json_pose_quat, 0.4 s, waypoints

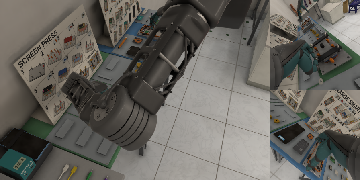R 158 -339 91, 0 0 -100, 100 0 0, 96, tips 15 -12 123, 21 106 124, 4 106 125, -13 107 122. L 333 198 48, 1 1 -100, 19 98 1, 4, tips 18 -32 107, 18 -59 108, 6 -44 67, -10 -41 59. Base. Camera 83 781 801, 13 -67 -73, -98 -21 2
{"right": {"position": [0.158, -0.339, 0.091], "rotation": [0.002, -0.707, -0.707, 0.000], "gripper": 0.096, "thumb": [0.015, -0.012, 0.123], "index": [0.021, 0.106, 0.124], "middle": [0.004, 0.106, 0.125], "ring": [-0.013, 0.107, 0.122]}, "left": {"position": [0.333, 0.198, 0.048], "rotation": [0.004, 0.093, 0.996, 0.004], "gripper": 0.004, "thumb": [0.018, -0.032, 0.107], "index": [0.018, -0.059, 0.108], "middle": [0.006, -0.044, 0.067], "ring": [-0.010, -0.041, 0.059]}, "base": [0.000, 0.000, 0.000]}

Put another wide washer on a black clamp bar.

{"left": {"position": [0.333, 0.197, 0.038], "gripper": 0.003, "ring": [-0.010, -0.041, 0.060]}}
